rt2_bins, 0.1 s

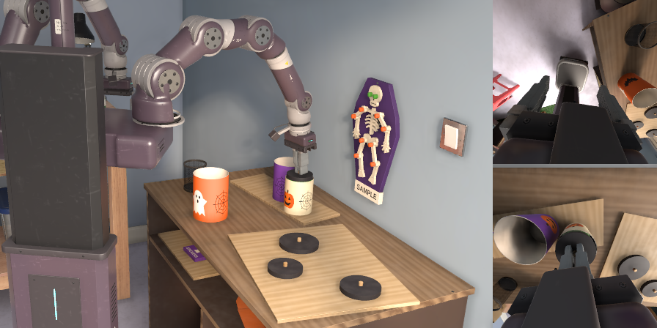R 403 -556 144, 9 -10 -99, -74 -67 0, 9. L 414 22 274, 0 0 -100, 0 -100 0, 94. Base. Camera -1471 -548 807, 94 8 -33, 10 -99 3

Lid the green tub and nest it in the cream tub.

0 128 128 123 128 128 128 254 128 128 128 128 128 128 0 128 128 128
